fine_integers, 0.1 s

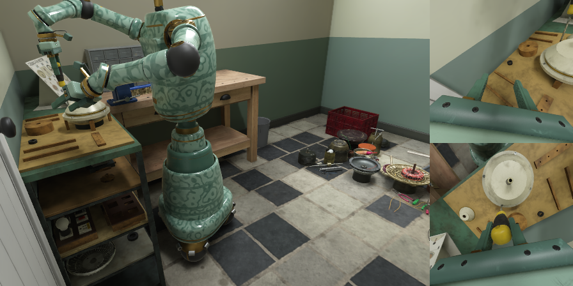R 520 -120 1074, -2 0 -100, 27 96 0, 32. L 525 192 994, 71 -53 -47, -71 -58 -41, 56. Base. Camera 487 1224 1237, -42 -80 -42, -87 49 -5
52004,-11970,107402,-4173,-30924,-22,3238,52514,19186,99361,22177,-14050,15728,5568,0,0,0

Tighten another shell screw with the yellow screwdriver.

51938,-11921,107574,2980,-31075,42,0,52472,19210,99345,22176,-14050,15758,5568,-3,2,2
